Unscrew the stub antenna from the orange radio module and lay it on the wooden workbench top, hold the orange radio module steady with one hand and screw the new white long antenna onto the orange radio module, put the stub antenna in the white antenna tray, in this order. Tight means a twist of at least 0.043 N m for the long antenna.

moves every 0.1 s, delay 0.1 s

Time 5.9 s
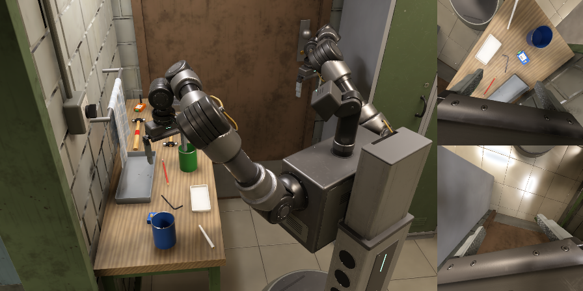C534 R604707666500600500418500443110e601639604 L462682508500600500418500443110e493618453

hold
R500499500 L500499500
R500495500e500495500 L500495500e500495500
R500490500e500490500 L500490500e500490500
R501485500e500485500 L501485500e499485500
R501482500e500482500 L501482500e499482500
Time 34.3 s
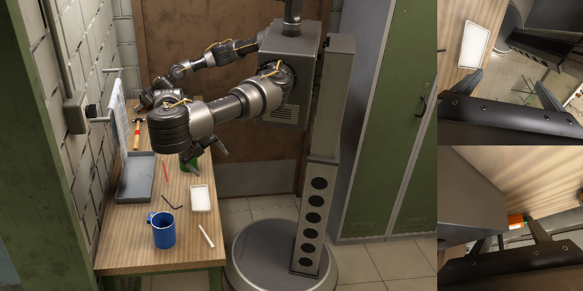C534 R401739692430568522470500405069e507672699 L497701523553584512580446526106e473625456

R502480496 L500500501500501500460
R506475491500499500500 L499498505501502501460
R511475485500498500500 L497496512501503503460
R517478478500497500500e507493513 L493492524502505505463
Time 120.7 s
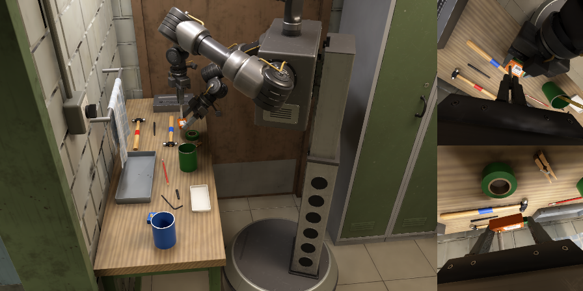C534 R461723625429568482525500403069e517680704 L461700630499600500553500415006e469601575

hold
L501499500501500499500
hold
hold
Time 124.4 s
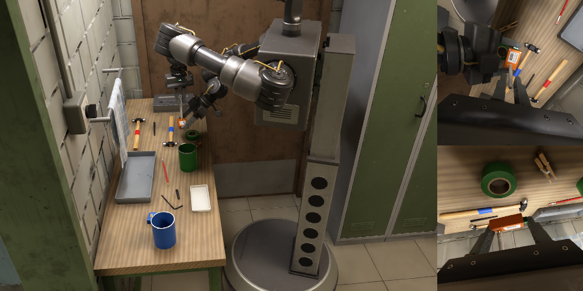C534 R461723625429568482525500403069e517680704 L461700630500600501411500454016e464611572

L500500500500482500500
hold
hold
L500499500500501500484
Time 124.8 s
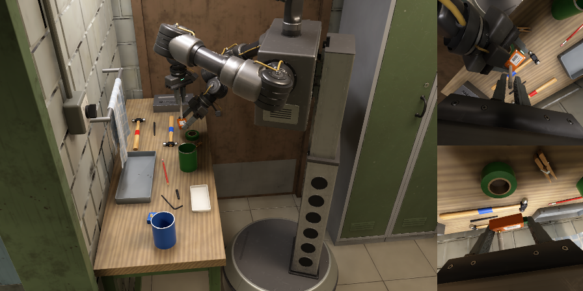C534 R461723625429568482525500403069e517680704 L461700630500600501424500435016e464612572

hold
hold
hold
hold
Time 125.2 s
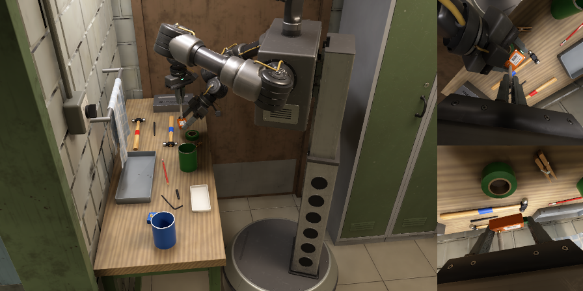C534 R461723625429568482525500403069e517680704 L461700630500600500424500435007e464612572

hold
L501500500500508500500
L501500500500523500500
L501500500500538500500e503490500
L500500500500549500500
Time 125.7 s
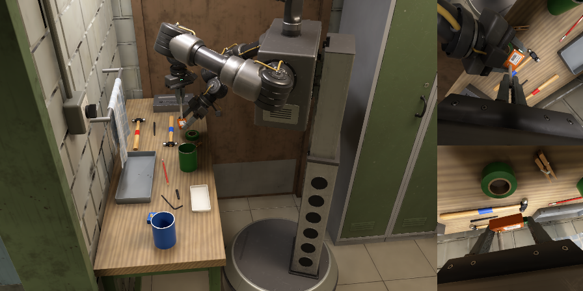C534 R461723625429568482525500403069e517680704 L461700630500600500416500446006e464611572

L500500500500555500500
L500500500500556500500e507484502
L501499500501556500500
L501499500501557500500
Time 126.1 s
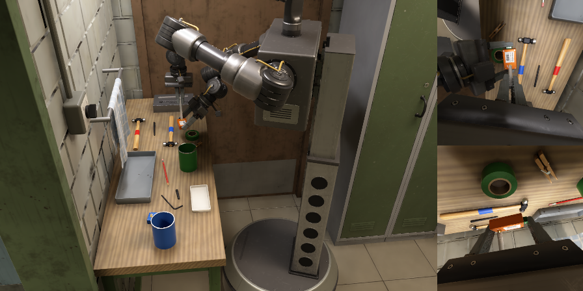C534 R461723625429568482525500403069e517680704 L461700630500600500401500514006e466606573

L501499500500557500500
L500499500500556500500e503494501
L500499500500557500500e500499499
L500500500501557500500e497503498
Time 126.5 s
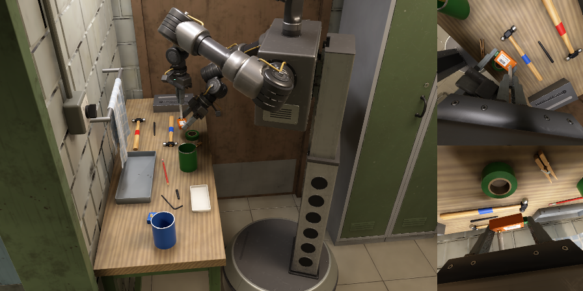C534 R461723625429568482525500403069e517680704 L461700630500600500439500580006e469601574

L500500500500557500500
L500499500500557500500e500499500
L501499500500556500500e497503498
L501499500501557499500
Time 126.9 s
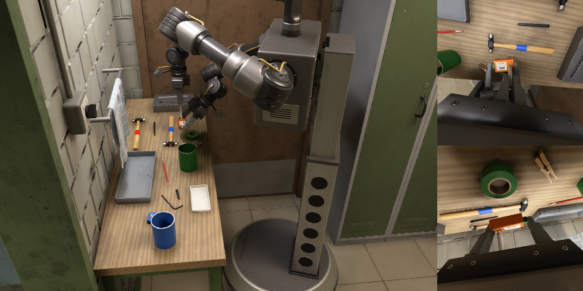C534 R461723625429568482525500403069e517680704 L461700630499600500513500599006e469601575

L500500500501557499500e499499498
L500500500500557500500e500500499
L500499501500557500500e499502499
L500499501501557500500e499500499
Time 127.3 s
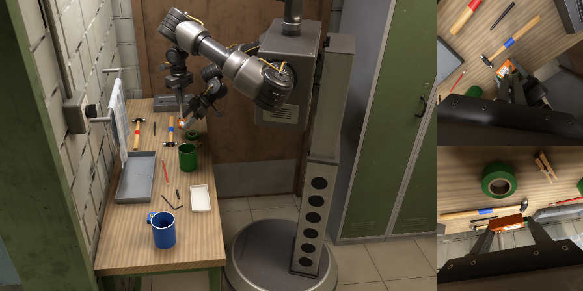C534 R461723625429568482525500403069e517680704 L461700630500600500585500553006e469601574

L501499501501557500500e499499499
L501499500501557500500e499499499
L501499500501557500500e498501498
L500500501501557499500e499501499
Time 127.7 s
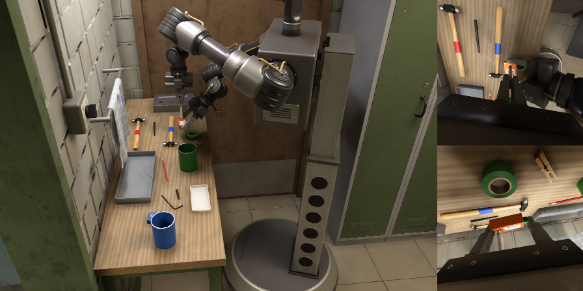C534 R461723625429568482525500403069e517680704 L461700630499600500598501478006e469601574

L500500501500554499500e500500499
L500499501501548500500e499501499
L501499500501534500500e497503498
L501499500501518499500
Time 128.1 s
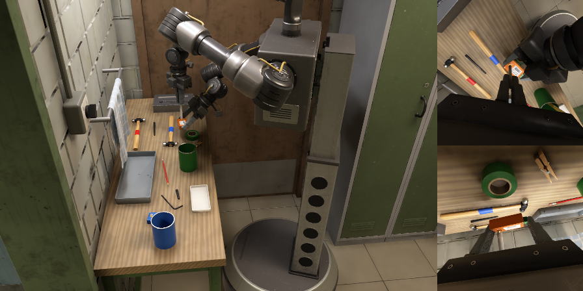C534 R461723625429568482524500403069e517680704 L461700630499600500561500420006e469601574

hold
hold
hold
L501499501500500499514
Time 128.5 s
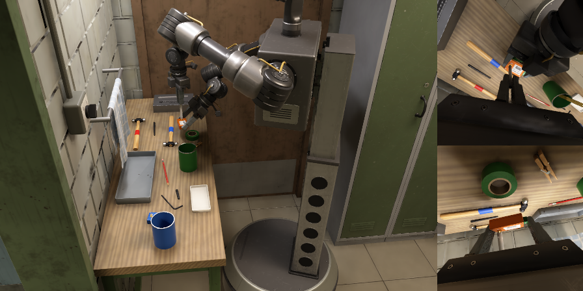C534 R461723625429568482525500403069e517680704 L461700630500600500553500415006e469602574

L501499500501500499510
hold
L500500499
L500500500500491500500
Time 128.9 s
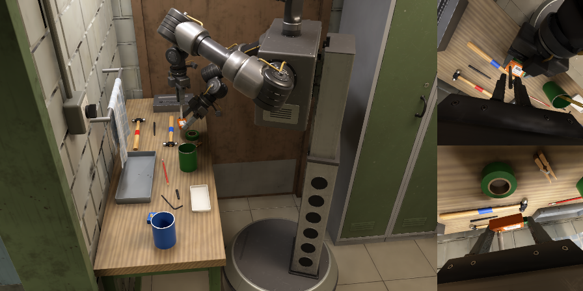C534 R461723625429568482525500403069e517680704 L461700630500600501553501415016e468601574

L500500500500477500500
L500500500500462500500
L500500499500451499500
L499500499500445499500
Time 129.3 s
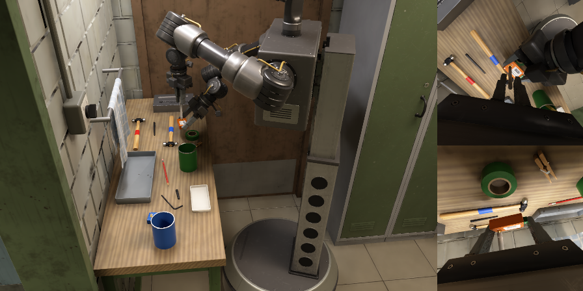C534 R461723625429568482525500403069e517680704 L461700630500600501585500447016e466605573

L500500499500443499500
L500500500499443500500
L500500500499443500500
L500500500500443499500e498506500
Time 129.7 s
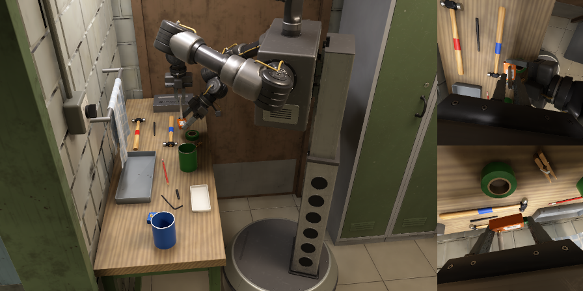C534 R461723625429568482525500403069e517680704 L461700630500600500599500513016e464609572

L500500500500444499500e499500498
L500500499500443500500e501498501
L501500500500443500500e501499501
L501500500500443500500
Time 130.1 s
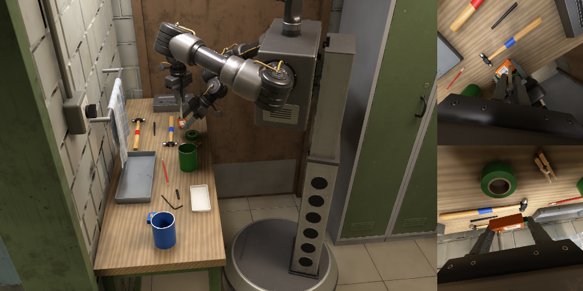C534 R461723625429568482525500403069e517680704 L461700630500600501561499579016e464611572

L501500500500443499500e500501501
L500500500500443499500e500501501
L500499500500443499500e501497501
L501500500500443499500e501498501
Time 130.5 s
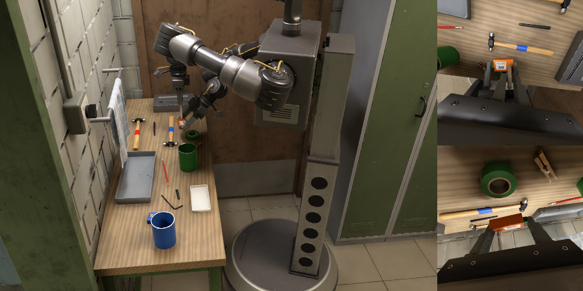C534 R461723625429568482525500403069e517680704 L461700630500600501489499599016e464611572

L500500499499442500500e501499501
L500500500500444500500e501500502
L500500500500443499500e499502499
L500499499500443499500e499500498
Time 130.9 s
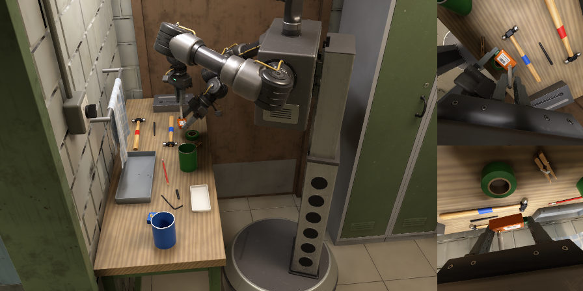C534 R461723625429568482525500403069e517680704 L461700630500600501422499562016e464611572

L500499499500442499500e499503500
L500500500500443500500e501499501
L501501500500444500500e501499501
L501500500500447499500e501498501
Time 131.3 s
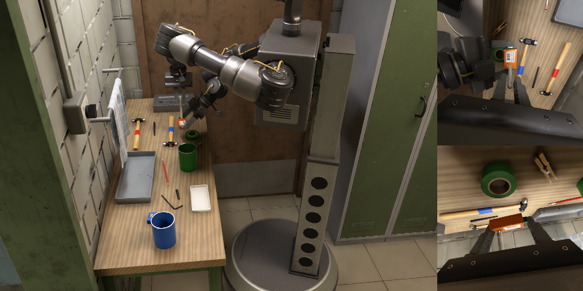C534 R461723625429568482525500403069e517680704 L461700630500600501401500488016e464611572

L500499500500452499500
L499499500500466499500
L500500499500482500500
hold
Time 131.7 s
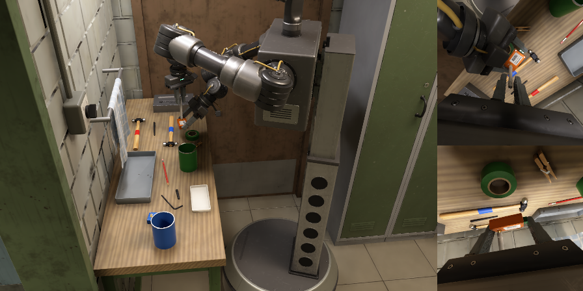C534 R461723625429568482525500403069e517680704 L461700630501600501423501436016e463612572

hold
L500500500500501500483
L500500500
hold
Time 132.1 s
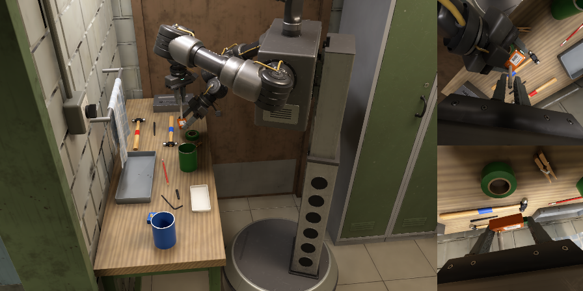C534 R461723625429568482525500403069e517680704 L461700630500600501424501435007e463613571

hold
hold
hold
L501499500500508500500
L501499500500522500500
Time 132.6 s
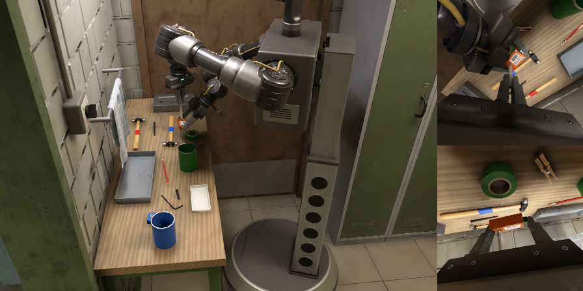C534 R461723625429568482525500403069e517680704 L461700630500600500423500436006e463613572

L500500500500537500500
L500500500500549500500e505486502
L500499500500554500500
L501499500500557500500
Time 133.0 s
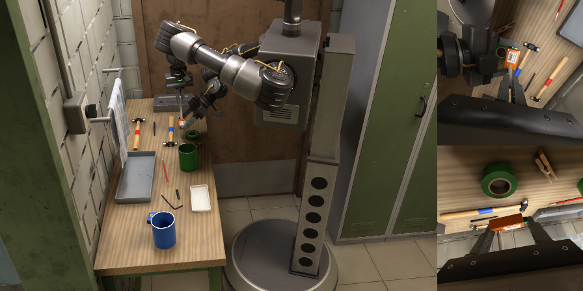C534 R461723625429568482525500403069e517680704 L461700630500600500401500484006e464610572

L501499500500557500500
L501499500501557500500e508484504
L500499500501555500500
L500499500500556500500e504492501
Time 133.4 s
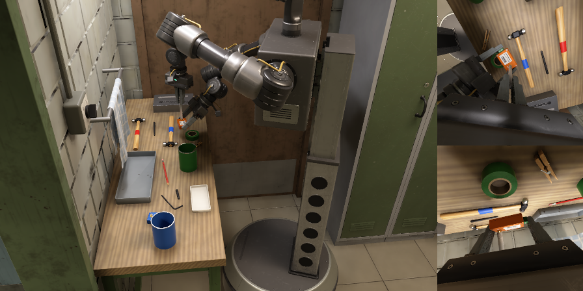C534 R461723625429568482525500403069e517680704 L461700630500600500418500558006e467604574

L500499500500556500500
L500500500500556500500e500499499
L500499500501557500500e498501498
L500499500501557500500e498501498
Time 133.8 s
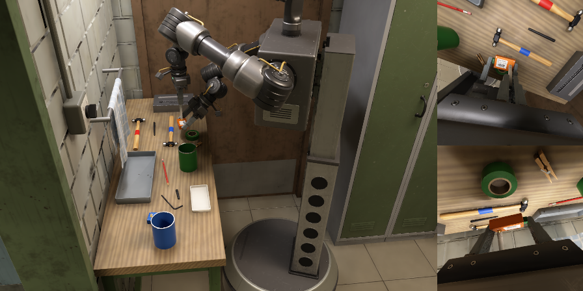C534 R461723625429568482525500403069e517680704 L461700630500600500482500598006e469601575

L500499500501557500500e500499500
L500499500500557500500e500499499
L501499500501556500500e499501500
L500499501501557500500e499500499
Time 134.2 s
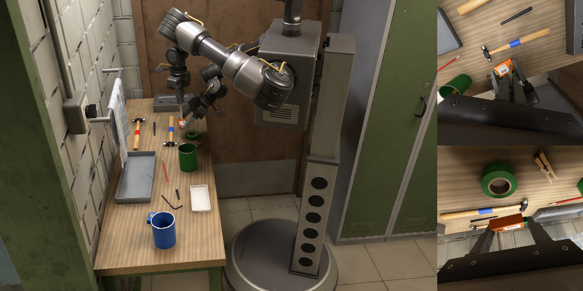C534 R461723625429568482525500403069e517680704 L461700630500600500564500577006e469601574

L500499501501556500500e499500499
L500499500501556500500e499500499
L501499500501552500500e498501498
L501499501501546500500
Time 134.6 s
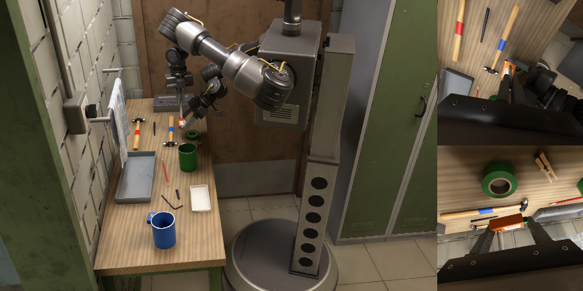C534 R461723625429568482525500403069e517680704 L461700630500600500599500512006e469601574

L500499501501542500500e499500499
L500499500501539500500
L500499500500537500500e497503497
L500499500500534500500
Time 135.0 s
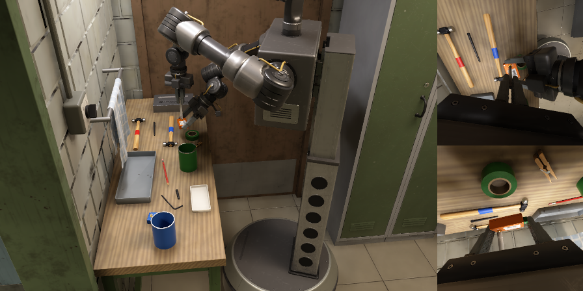C534 R461723625429568482524500403069e517680704 L461700630500600501591501459007e469601574

L500500500500531500500
L500499500500526500500e500500500
L500499500500522500500
L500499500500519500500
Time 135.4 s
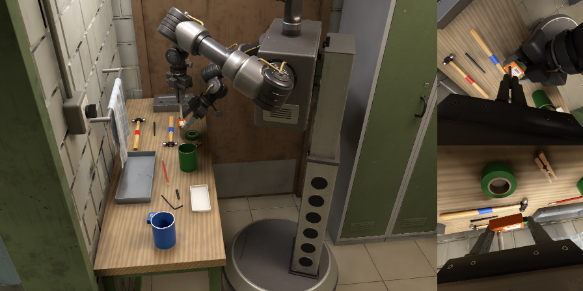C534 R461723625429568482524500403069e517680704 L461700630500600501569500428007e469601574

L500499499500515500500
L500499500500512500500
L500499500500509500500
L500499500500506500500
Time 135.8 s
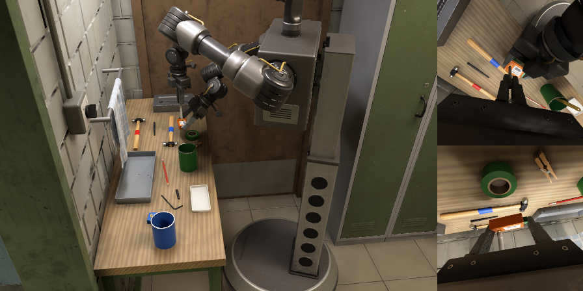C534 R461723625429568482524500403069e517680704 L461700630500600501557500418006e469600574

L500499500500504500500
hold
hold
hold
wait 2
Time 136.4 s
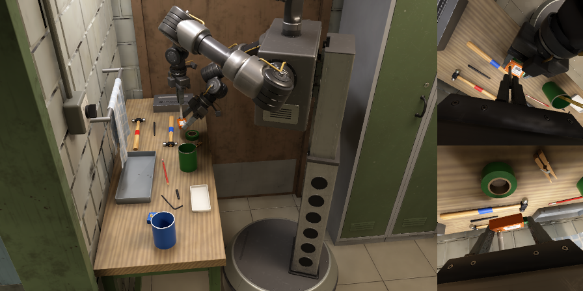C534 R461723625429568482525500403069e517680704 L461700630500600500553500415006e470600575

hold
hold
L500498500500500500514
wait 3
L501499499
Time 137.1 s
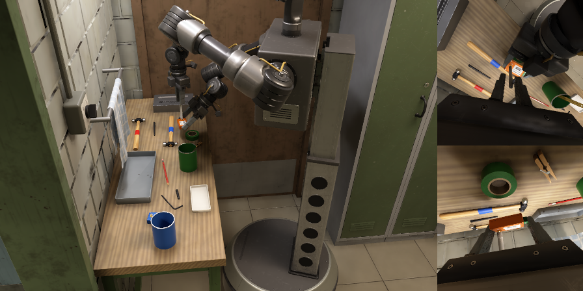C534 R461723625429568482525500403069e517680704 L461699630500600500553500415020e470600575

L501497499
L500492500
L500487500
L500481500
L500476499
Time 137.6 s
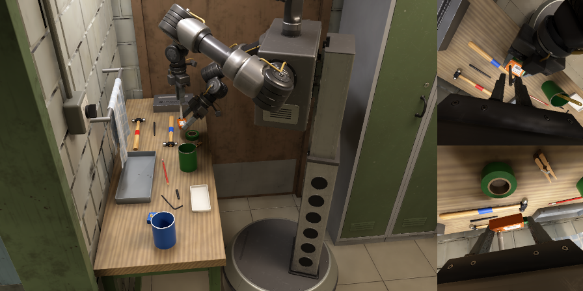C534 R461723625429568482525500403069e517680704 L461696630500600501553500415020e471596574

R500500500 L500473495500499500500
R498500502 L501473490501497500500
R494500506500502500500 L501476480503494501508
R487499513500504500500 L501479469505490501500
